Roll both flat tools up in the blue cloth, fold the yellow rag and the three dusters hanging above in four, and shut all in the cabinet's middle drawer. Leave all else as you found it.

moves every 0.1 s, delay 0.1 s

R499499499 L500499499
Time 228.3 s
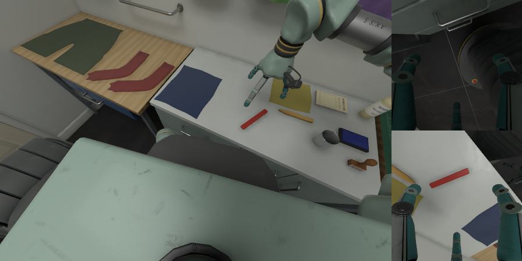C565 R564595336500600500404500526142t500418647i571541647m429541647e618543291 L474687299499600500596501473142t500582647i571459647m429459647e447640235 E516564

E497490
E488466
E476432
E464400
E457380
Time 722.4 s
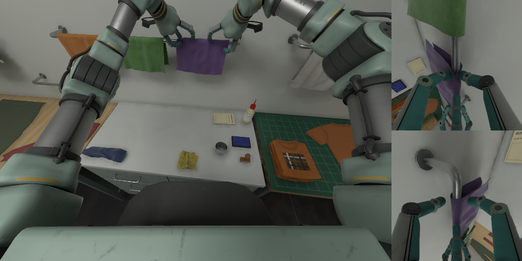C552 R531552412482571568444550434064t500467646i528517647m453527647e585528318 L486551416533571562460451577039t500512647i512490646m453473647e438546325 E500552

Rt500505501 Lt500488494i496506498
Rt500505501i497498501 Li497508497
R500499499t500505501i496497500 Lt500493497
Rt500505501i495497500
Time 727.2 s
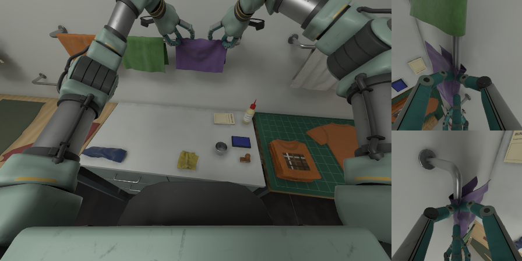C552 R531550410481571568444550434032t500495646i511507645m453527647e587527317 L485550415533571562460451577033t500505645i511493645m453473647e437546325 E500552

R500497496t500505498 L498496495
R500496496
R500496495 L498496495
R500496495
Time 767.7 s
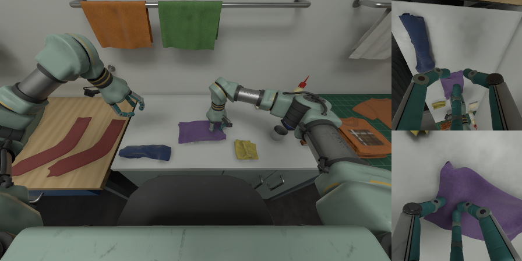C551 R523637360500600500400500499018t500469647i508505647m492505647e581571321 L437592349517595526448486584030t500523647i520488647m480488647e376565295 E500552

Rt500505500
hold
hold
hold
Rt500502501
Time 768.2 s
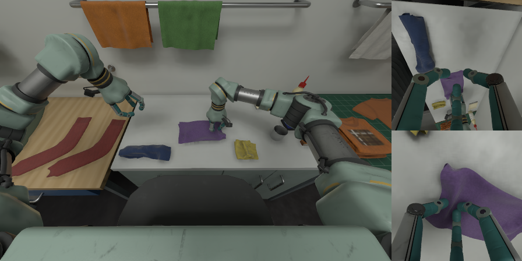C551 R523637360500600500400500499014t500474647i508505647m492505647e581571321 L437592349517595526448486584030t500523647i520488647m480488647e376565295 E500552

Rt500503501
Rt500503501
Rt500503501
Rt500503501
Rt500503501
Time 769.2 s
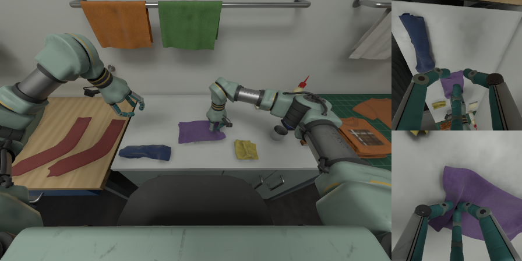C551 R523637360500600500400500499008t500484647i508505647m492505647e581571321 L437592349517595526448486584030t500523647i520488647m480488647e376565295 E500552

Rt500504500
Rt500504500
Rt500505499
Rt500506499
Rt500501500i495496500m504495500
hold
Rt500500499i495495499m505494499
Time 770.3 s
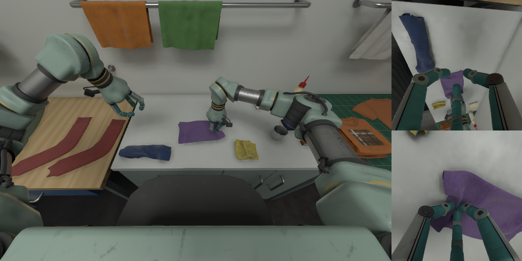C552 R529633361500600500400500499003t500487647i505505647m494505647e588567322 L444587350517595526448486584030t500523647i520488647m480488647e383560296 E500552

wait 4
R501502499
hold
hold
hold
R500500498500500500500
R499496498500500499500
R498490498500500497500
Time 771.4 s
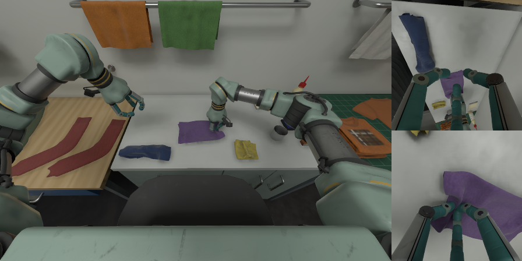C551 R523637360500600500400500499002t500488647i504505647m494504647e581571321 L437592349517595526448486584030t500523647i520488647m480488647e376565295 E500552

R496483498500500496500
R495475498500500495500
R495471497500500494500
R497468496500500494500
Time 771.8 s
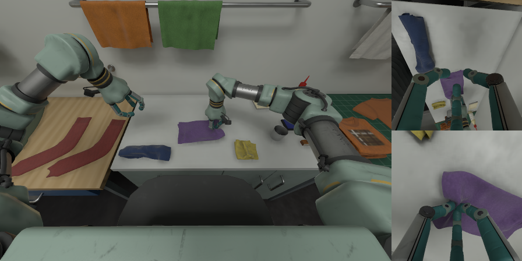C551 R523629358505600500400505498002t500488647i504505647m494504647e580564321 L439590347517595526448486584030t500523647i520488647m480488647e378563293 E500552

R499468495500500494500
R500467495500500494500
R500467494500500494500
R500467493500500494500
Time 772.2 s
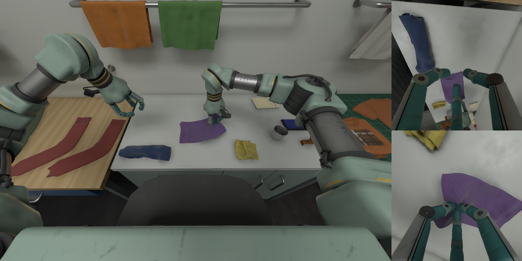C551 R521621359512599500401512499002t500488647i504504647m494504647e575557324 L437592349517595526448486584030t500523647i520488647m480488647e376565295 E500552

R500467492500500495500
R500467491500500495500
R501468491500500495500
R502469490500500495500
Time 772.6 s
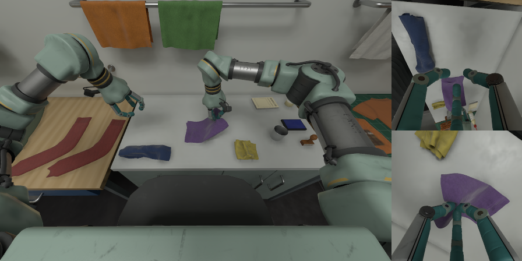C551 R521610356518598500402518499001t500488647i504504647m494504647e573549325 L437592349517595526448486584030t500523647i520488647m480488647e376565295 E500552

R503470489500500495500
R505470488500500495500
R508470487500500495500
R512470486500500495500t500518490
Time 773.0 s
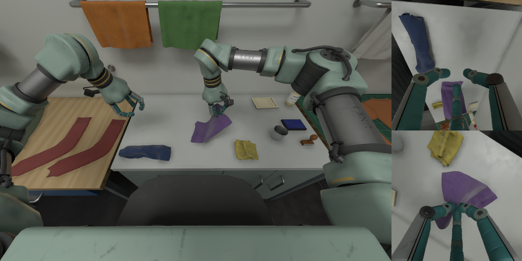C551 R522601353524597500403524499001t500488647i504504647m494504647e573540324 L437592349517595526448486584030t500523647i520488647m480488647e376565295 E500552

R515471484500500496500
R517474483500500496500
R517476483500500496500
R518479482500500496500
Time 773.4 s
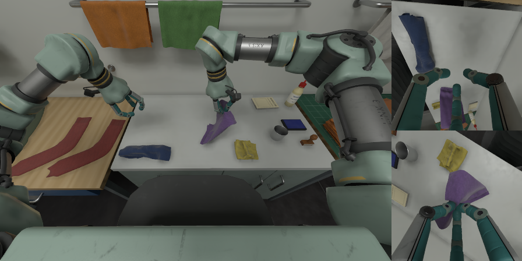C551 R526593349528596500404528499001t500488647i504504647m494504647e575535322 L437592349517595526448486584030t500523647i520488647m480488647e376565295 E500552

R518482481500500496500
R518486480500500496500
R518489480
R517491481500500497500
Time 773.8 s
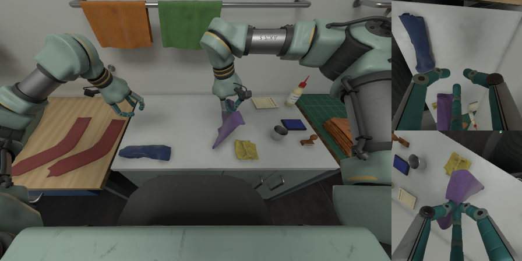C551 R533588342532595501405532499001t500488647i504504647m494504647e580528319 L437592349517595526448486584030t500523647i520488647m480488647e376565295 E500552

R516493483
R513495487
R510497490
hold
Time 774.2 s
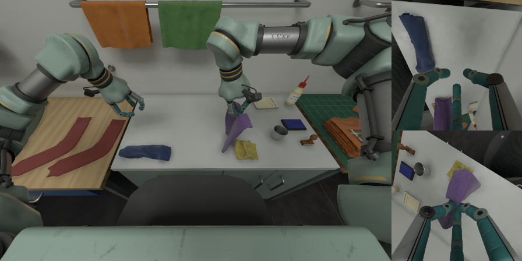C551 R537586338534594501406534499001t500488647i504504647m494504647e584527317 L437592349517595526448486584030t500523647i520488647m480488647e376565295 E500552

hold
hold
hold
hold
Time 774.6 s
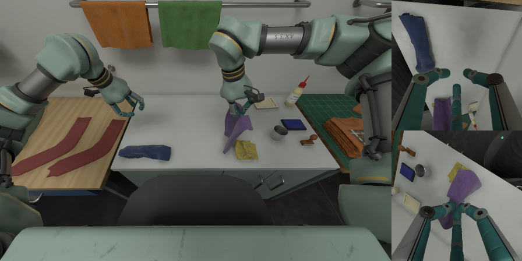C551 R537586337534594501406534499001t500488647i504504647m494504647e585527317 L437592349517595526448486584030t500523647i520488647m480488647e376565295 E500552

hold
R502499498
hold
hold
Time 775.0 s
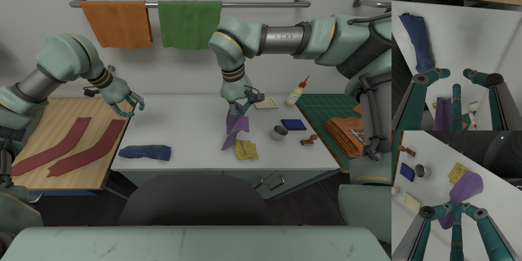C551 R538586337534594501406534499001t500488647i504504647m494504647e585527317 L437592349517595526448486584030t500523647i520488647m480488647e376565295 E500552

hold
R501499499
hold
hold
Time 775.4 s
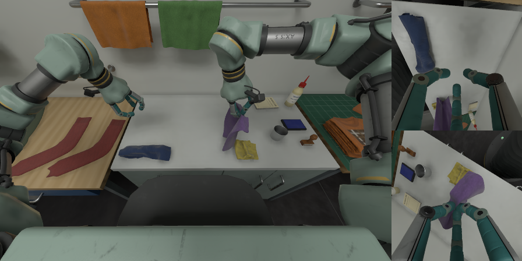C551 R538586337534594501406534499001t500488647i504504647m494504647e585527317 L437592349517595526448486584030t500523647i520488647m480488647e376565295 E500552

hold
hold
hold
hold
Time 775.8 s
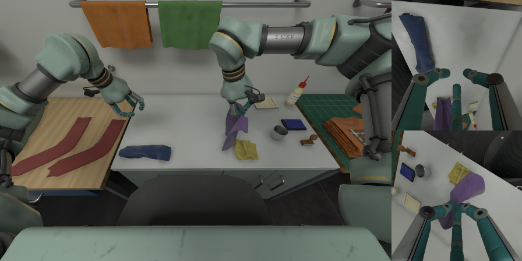C551 R538586337534594501406534499001t500488647i504504647m494504647e585527317 L437592349517595526448486584030t500523647i520488647m480488647e376565295 E500552

hold
hold
hold
hold
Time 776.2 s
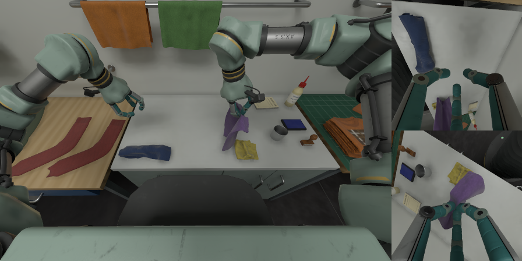C551 R538586337534594501406534499001t500488647i504504647m494504647e585527317 L437592349517595526448486584030t500523647i520488647m480488647e376565295 E500552

hold
hold
hold
hold
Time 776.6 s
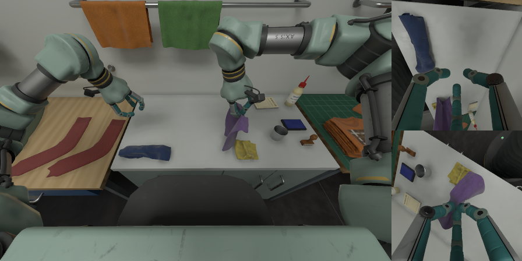C551 R538586337534594501406534499001t500488647i504504647m494504647e585527317 L437592349517595526448486584030t500523647i520488647m480488647e376565295 E500552

hold
hold
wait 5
R498499499
R494499499500500499500
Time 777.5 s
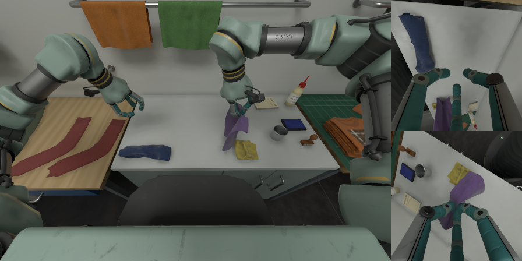C551 R538586337534594501406534499001t500488647i504504647m494504647e585527317 L437592349517595526448486584030t500523647i520488647m480488647e376565295 E500552

R488500499
R483500498500500498500
R480501498500500498500
R478502498500500498500
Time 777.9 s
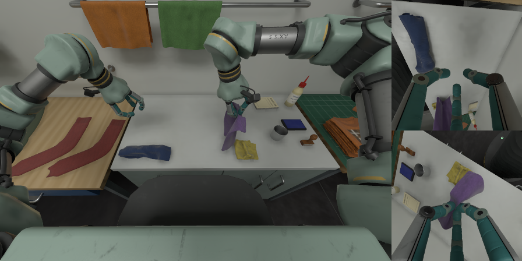C551 R534586337535594500406535499001t500488647i504504647m494504647e580527319 L437592349517595526448486584030t500523647i520488647m480488647e376565295 E500552

R478503499500500498500
R478503499500500498500
R478504498500500498500
R478505498500500498500
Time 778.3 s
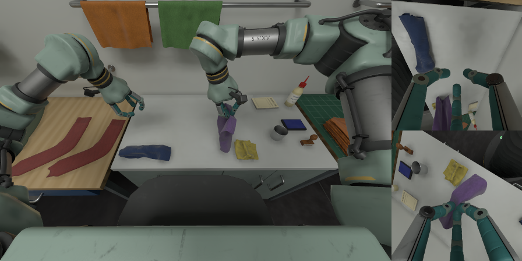C551 R526587337538593500407538499001t500488647i504504647m494504647e571527321 L437592349517595526448486584030t500523647i520488647m480488647e376565295 E500552

R478506498500500497500
R479507499
R479509499501500497500
R480510499
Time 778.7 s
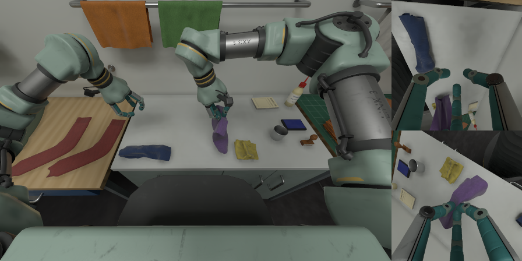C551 R519590337541591500409541499001t500488647i504504647m494504647e563528323 L437592349517595526448486584030t500523647i520488647m480488647e376565295 E500552

R482512498
R483512498
R485513498500500500500
R487513499
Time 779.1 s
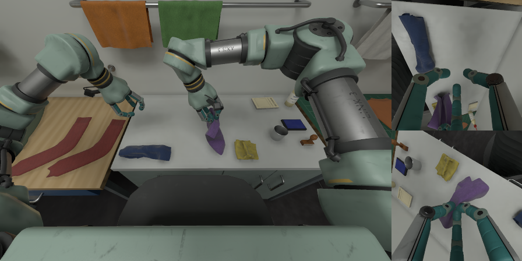C552 R520589338542591501409542499001t500488647i504504647m494504647e564526325 L444587350517595526448486584030t500523647i520488647m480488647e383560296 E500552

R490511499
R493508499
R497504499
hold
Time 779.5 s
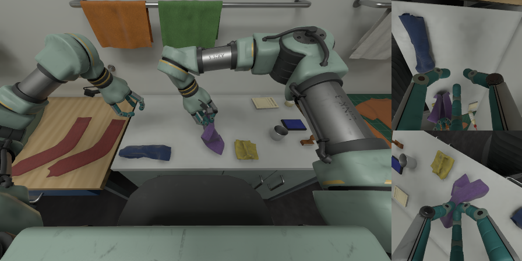C552 R516593338542591500409542499001t500488647i504504647m494504647e560529326 L444587350517595526448486584030t500523647i520488647m480488647e383560296 E500552

hold
hold
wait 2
R499501498
R496504498
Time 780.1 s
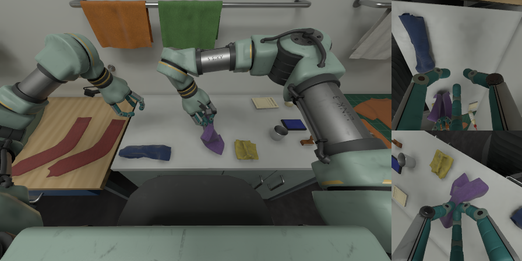C552 R516593338542591500409542499001t500488647i504504647m494504647e560530326 L444587350517595526448486584030t500523647i520488647m480488647e383560296 E500552

R493509498
R491512499
R489514499
R489515499
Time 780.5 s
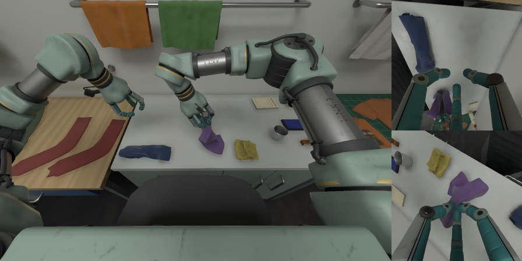C552 R513597338542591500409542499001t500488647i504504647m494504647e558532326 L444587350517595526448486584030t500523647i520488647m480488647e383560296 E500552

R488515498
R489516499
R489515499
R489516499
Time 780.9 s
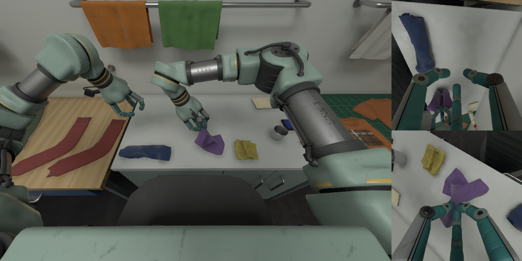C552 R509603338542591500409542499001t500488647i504504647m494504647e552537327 L444587350517595526448486584030t500523647i520488647m480488647e383560296 E500552

R489516499
R489516498
R490516498
R491515498
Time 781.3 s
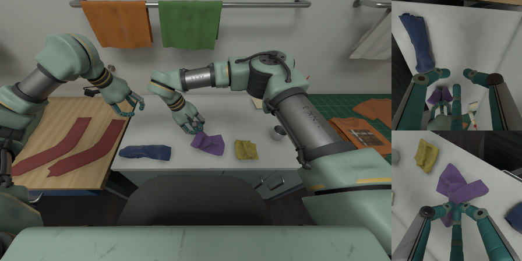C552 R505608338542591500409542499001t500488647i504504647m494504647e548541327 L444587350517595526448486584030t500523647i520488647m480488647e383560296 E500552

R493512499
R495509499
hold
R499502499
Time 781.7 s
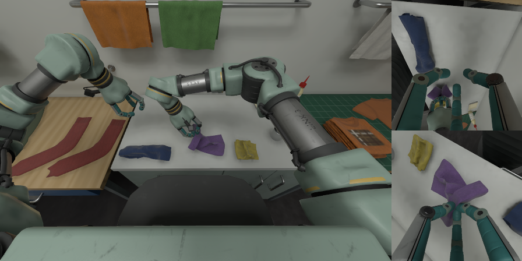C552 R503612338542591500409542499001t500488647i504504647m494504647e546543327 L444587350517595526448486584030t500523647i520488647m480488647e383560296 E500552

hold
hold
hold
R503497499
R505494499500500501500 L499499498
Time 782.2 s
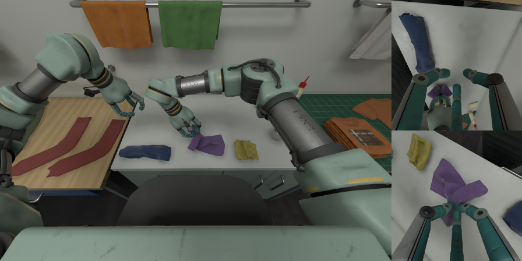C552 R502612338542591500409542499001t500488647i504504647m494504647e546544327 L444587350517595526448486584030t500523647i520488647m480488647e383560296 E500552

R509490499500500503500 L497498498
R512486499500500504500 L495498497
R515481499500500505500 L494498497
R517478499500500506500 L493499497
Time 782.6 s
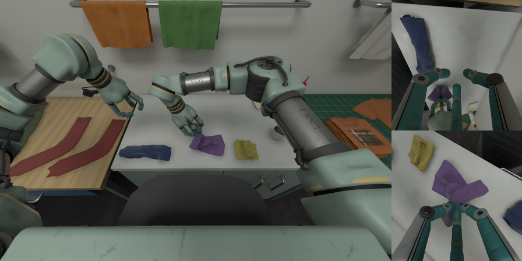C552 R505609338539592500408539499001t500488647i504504647m494504647e551542327 L442587350517595526448486584030t500523647i520488647m480488647e382560295 E500552

R517475499500500506500 L492499497
R516474498500500507500 L491499497
R514472499500500507500 L491498496
R513471499500500508500 L491498496
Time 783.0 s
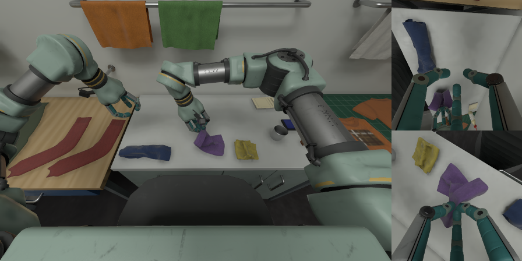C552 R509602338533594501406533499001t500488647i504504647m494504647e558539327 L440587349517595526448486584030t500523647i520488647m480488647e380560293 E500552

R511470500500500509500 L491498496
R511469500499500510500e528494497 L490498497
R510468501500500511500 L491498497
R509468501500500511500 L491498497
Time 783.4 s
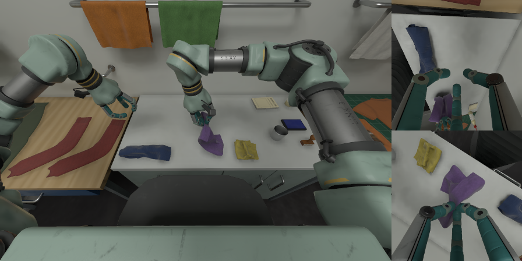C552 R513591338521598500402521499001t500488647i504504647m494504647e570535326 L436587348517595526448486584030t500523647i520488647m480488647e378560290 E500552

R507470501500500511500 L491499496
R505472501500500511500 L490499496
R502475502499500511500 L490499496
R498476502500500512500 L491498497
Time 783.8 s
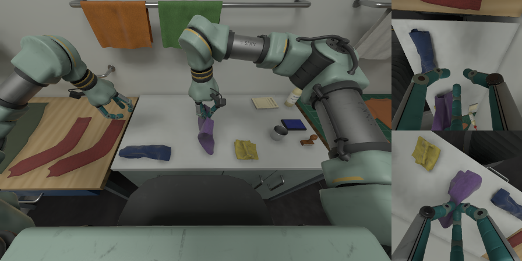C551 R507588338511599500401511499001t500488647i504504647m494504647e569538324 L426592347517595526448486584030t500523647i520488647m480488647e370565287 E500552

R493478503500500513500 L491498497
R488479503500500514500 L491498497
R483482502500501514500 L491499497
R480485501500500514500 L491499496
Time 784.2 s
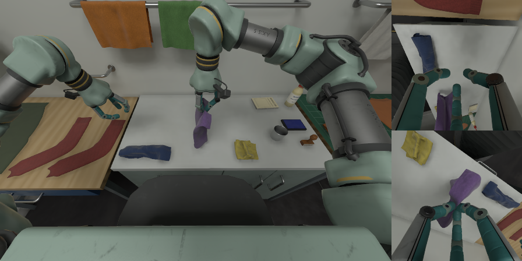C551 R504581339494600500400494499001t500488647i504504647m494504647e573539324 L423592346517595526448486584030t500523647i520488647m480488647e368565284 E500552

R479489500500500513500 L491498496
R478493500500500513500 L490498496
R478497499500500513500 L491498497
R477499499500500513500 L491498497
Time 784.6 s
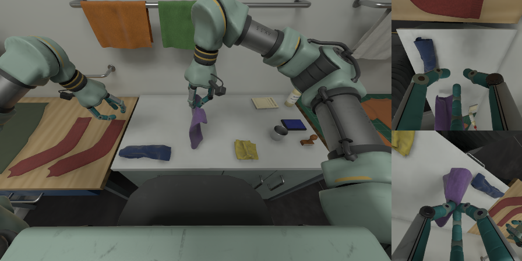C552 R502574341480598500402480499001t500488647i504504647m494504647e579539325 L426587346517595526448486584030t500523647i520488647m480488647e373560283 E500552

R476500499500500512500 L492498497
R476501498500500511500 L492498497
R478501498500500509500 L493499497
R481502498500500508500 L494499497
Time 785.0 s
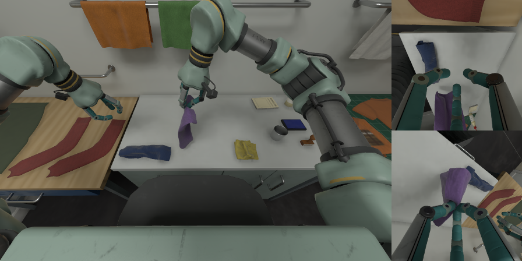C551 R487579340468595500405468499001t500488647i504504647m494504647e570550326 L416592345517595526448487584030t500523647i520488647m480488647e365564280 E500552

R486501499500500506500 L496499497
R490501499500500505500 L498498498
hold
R498500499
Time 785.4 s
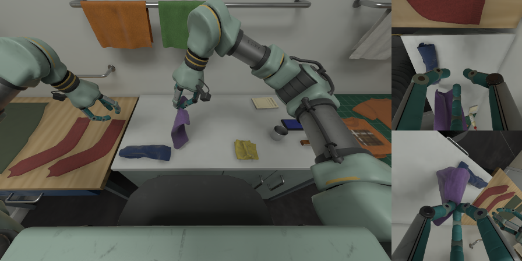C552 R490575341463593500407463499001t500488647i504504647m494504647e574549327 L422587345517595526448487584030t500523647i520488647m480488647e371560280 E500552

hold
hold
hold
hold
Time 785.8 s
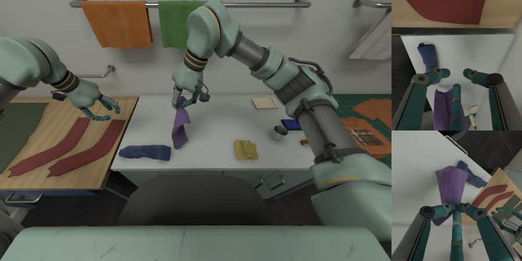C552 R489575341462593500407462499001t500488647i504504647m494504647e574549327 L421587345517595526448487584030t500523647i520488647m480488647e371560280 E500552

hold
L502498498
hold
hold
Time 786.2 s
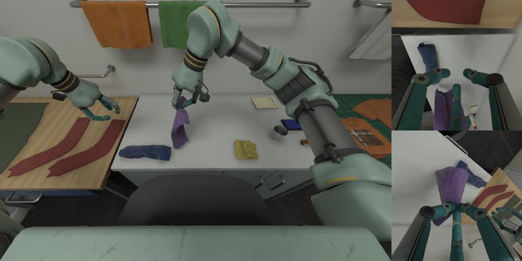C552 R489575341462593500407462499001t500488647i504504647m494504647e574549327 L422587345517595526448487584030t500523647i520488647m480488647e371560280 E500552

hold
hold
hold
hold
